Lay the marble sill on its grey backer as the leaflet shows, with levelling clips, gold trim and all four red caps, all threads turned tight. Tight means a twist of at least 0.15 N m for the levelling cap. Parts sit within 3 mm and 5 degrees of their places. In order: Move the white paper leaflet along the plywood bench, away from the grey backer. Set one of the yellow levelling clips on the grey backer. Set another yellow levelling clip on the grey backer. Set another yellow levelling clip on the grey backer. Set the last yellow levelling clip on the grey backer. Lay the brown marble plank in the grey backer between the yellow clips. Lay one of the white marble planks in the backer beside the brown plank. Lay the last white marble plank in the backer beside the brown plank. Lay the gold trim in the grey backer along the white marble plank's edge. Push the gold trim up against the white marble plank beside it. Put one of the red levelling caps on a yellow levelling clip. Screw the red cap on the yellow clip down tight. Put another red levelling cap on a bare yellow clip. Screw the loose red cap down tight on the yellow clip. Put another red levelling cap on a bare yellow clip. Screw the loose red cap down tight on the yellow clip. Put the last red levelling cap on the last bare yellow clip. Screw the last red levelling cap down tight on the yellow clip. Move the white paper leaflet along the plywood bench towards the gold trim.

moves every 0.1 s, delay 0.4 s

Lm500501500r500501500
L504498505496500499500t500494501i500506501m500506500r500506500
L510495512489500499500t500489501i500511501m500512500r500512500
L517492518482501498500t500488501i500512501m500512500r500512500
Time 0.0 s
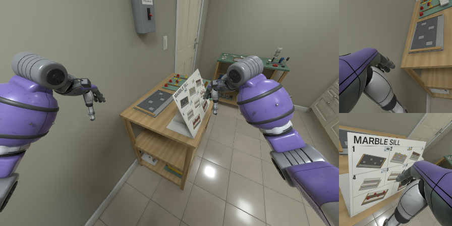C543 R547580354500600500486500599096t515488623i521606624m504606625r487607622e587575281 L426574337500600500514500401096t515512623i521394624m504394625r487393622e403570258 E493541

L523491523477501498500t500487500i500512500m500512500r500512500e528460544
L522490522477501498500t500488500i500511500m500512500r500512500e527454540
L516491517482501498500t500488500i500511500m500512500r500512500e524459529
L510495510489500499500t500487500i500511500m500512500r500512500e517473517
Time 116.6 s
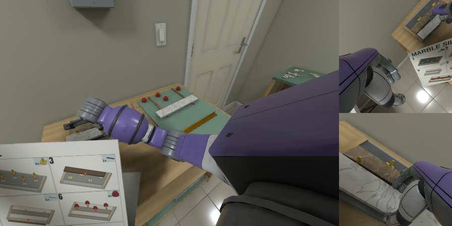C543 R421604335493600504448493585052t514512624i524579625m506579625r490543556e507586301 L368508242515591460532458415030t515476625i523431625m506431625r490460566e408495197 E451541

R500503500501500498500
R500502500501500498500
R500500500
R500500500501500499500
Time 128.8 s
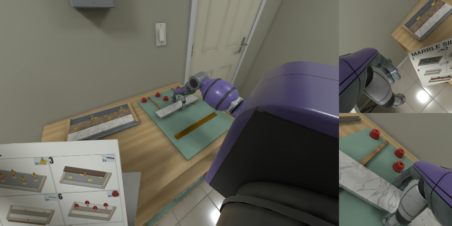C543 R513606386500600502437498578061t515508625i524585626m507585625r490540566e577570312 L368508242515591460532458415030t515476625i523431625m506431625r490460566e408495198 E451541

Rt500503500
hold
Rt500499500m500499500
Rt501511498i499494500m500493499r500500499
Rt502524495i499487499m499487498r500500497
R500499500t502532492i498483498m499484496
R500495500r500500497
R500491501t502533492i499482498m500482496r500500497
R500483501
R499478500500499501500r500500497
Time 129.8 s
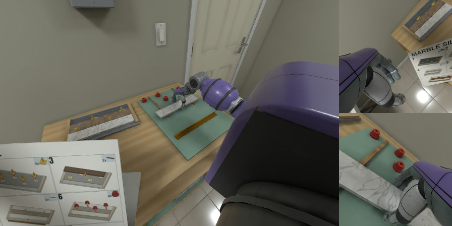C543 R513606386500600502437498578053t515515624i524583626m506583625r490540564e577570311 L368508242515591460532458415030t515476625i523431625m506431625r490460566e408495198 E451541

R499473500t503533491
R500473500500500500500r500501497
R500482500
hold
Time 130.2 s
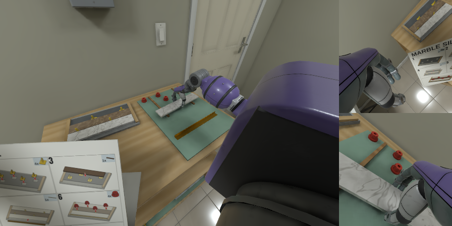C543 R513602386499600502437498578052t515515625i524582626m507582625r490540561e577568312 L368508242515591460532458415030t515476625i523431625m506431625r490460566e408495197 E451541

Rr500501498
hold
B500500501
B500499508
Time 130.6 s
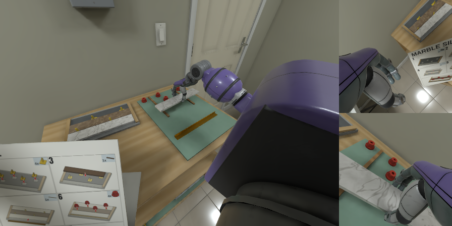C543 R513594387499600502437498578052t515515625i524582626m507582625r490541558e578564314 L368508242515591460532458415030t515476625i523431625m506431625r490460566e408495198 E451541

B499497520
B498495535
B497493549
B496491560
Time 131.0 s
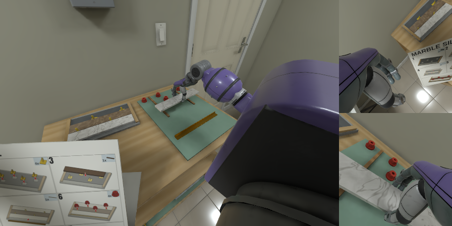C543 R513594387499600501437498578052t515515625i524582626m507582625r490542556e578564314 L368508242515591460532458415030t515476625i523431625m506431625r490460566e408495198 E451541

B496490568
B496489571
B496489574
B496489573
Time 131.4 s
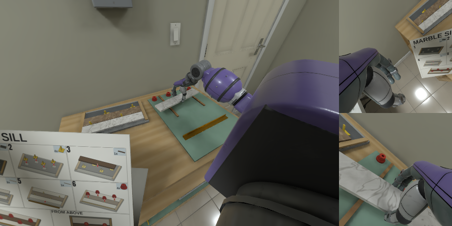C543 R513594387499600501437498578052t515515625i524582626m507582625r490542556e580564313 L368508242515591460532458415030t515476625i523431625m506431625r490460566e408495200 E451541

B496491566
B497492558
B497493547
B498495535
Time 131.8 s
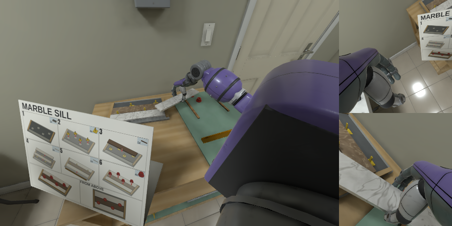C543 R513594387499600501437499578052t515515625i524582626m507582625r490542556e580564312 L368508242515591460532458415030t515476625i523431625m506431625r490460566e407495200 E451541

B499497520
hold
hold
hold
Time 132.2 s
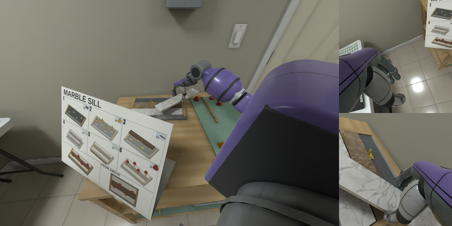C543 R513594387499600501437499578052t515515625i524582626m507582625r490542556e578564314 L368508242515591461532458415030t515476625i523431625m506431625r490460566e408495197 E451541

hold
hold
R491497506500507500500
R481496514499514501500
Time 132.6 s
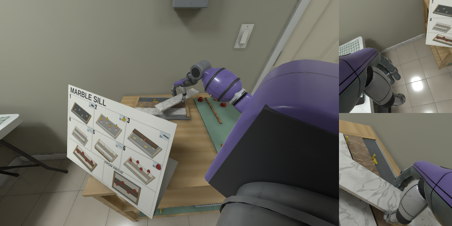C543 R513594387499600501437498578052t515515625i524582626m507582625r490542556e578564314 L368508242515591460532458415030t515476625i523431625m506431625r490460566e408495197 E451541

R472494522499521502500
R466493525499525502500
R463492527500528502500
R461493527500528502500
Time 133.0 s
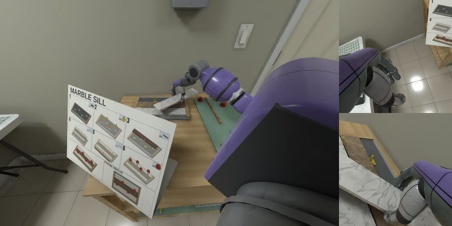C543 R510594388499600501443499582052t515515625i524582626m507582625r490542556e577564315 L368508242515591460532458415030t515476625i523431625m506431625r490460566e408495198 E451541

R466502523500525501500
R473511518501520501500
R484520510501512501500
R494523504
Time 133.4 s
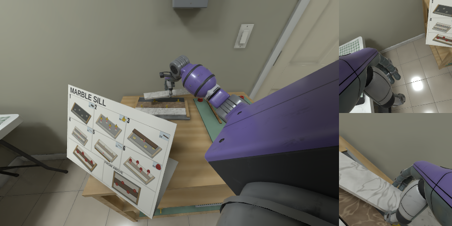C543 R496592399496600500477499597052t515515625i524582626m507582625r490542556e558565323 L368508242515591460532458415030t515476625i523431625m506431625r490460566e408495197 E451541

R500517500
hold
hold
hold
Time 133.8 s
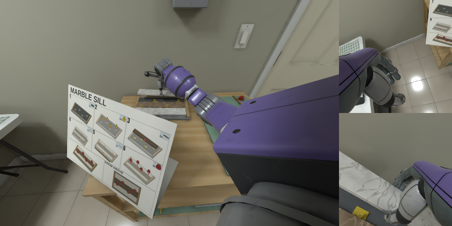C543 R486597405495600501501499600052t515515625i524582626m507582625r490542556e538566325 L368508242515591460532458415030t515476625i523431625m506431625r490460566e408495197 E451541

R500503500500500499500
R500507501
R499508500
R500506500
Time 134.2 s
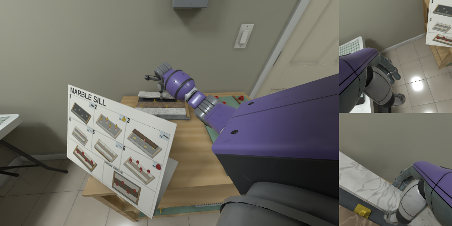C543 R486601405495600501501499600052t515515625i524582626m507582625r490542556e538567325 L368508242515591460532458415030t515476625i523431625m506431625r490460566e408495197 E451541

R500504500
R501501500
R502500500
R503499500
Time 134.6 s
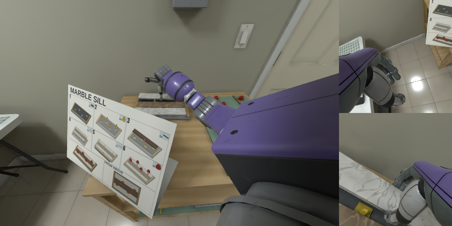C543 R486604405496600501501499600052t515515625i524582626m507582625r490542556e537568324 L368508242515591460532458415030t515476625i523431625m506431625r490460566e408495197 E451541

R503500499500500499500
R502501500500500498500
R501502500500500497500
R501502500500501497500
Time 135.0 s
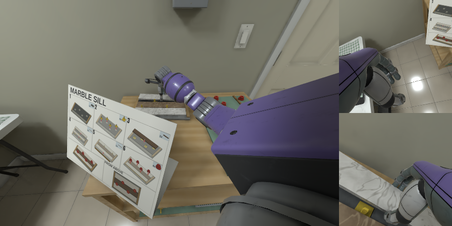C543 R486605406496600501501499600052t515515625i524582626m507582625r490542556e537569324 L368508242515591460532458415030t515476625i523431625m506431625r490460566e408495197 E451541

hold
hold
hold
hold
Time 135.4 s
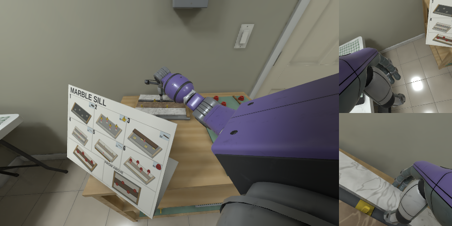C543 R486606406498600501500499600052t516515625i525582626m507582625r490542556e537569324 L368508242515591460532458415030t515476625i523431625m506431625r490460566e408495197 E451541

R502498500
R503495500501499500500
R502493500501499499500
R501492500500500498500
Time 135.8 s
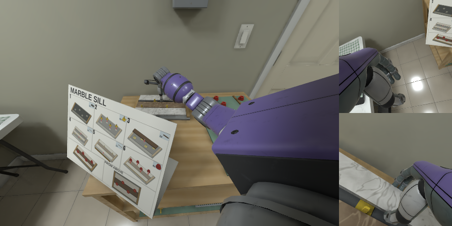C543 R486606406499600501501499600052t516515625i525582626m507582625r490542556e536568324 L368508242515591460532458415030t515476625i523431625m506431625r490460566e408495198 E451541

R500494500
R500496500
hold
hold
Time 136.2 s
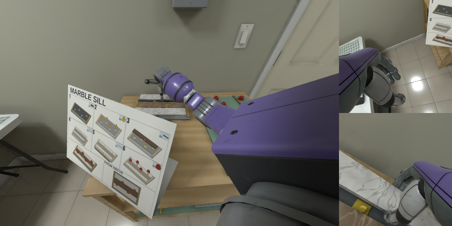C543 R487605406500600502500498600052t516515625i524582626m507582625r490542556e537568324 L368508242515591460532458415030t515476625i523431625m506431625r490460566e408495197 E451541

hold
R499500500501499499500
R497502500502499498500
R497503499
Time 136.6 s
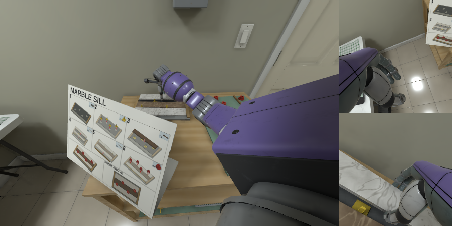C543 R487604406501600501500499600052t516515625i524582626m507582625r490542556e537568324 L368508242515591460532458415030t515476625i523431625m506431625r490460566e408495197 E451541

hold
R499500500
R497500500
R497500500500500501500
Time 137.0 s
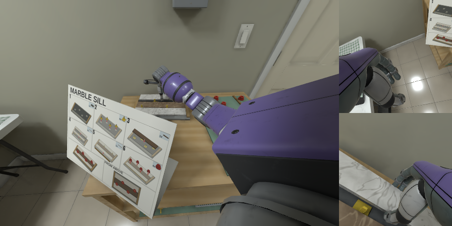C543 R487605406503600503499497600052t516515625i524582626m507582625r490542556e536568324 L368508242515591460532458415030t515476625i523431625m506431625r490460566e408495197 E451541

R499501500500500502500
R501502500500500502500
R502503499500500502500
hold
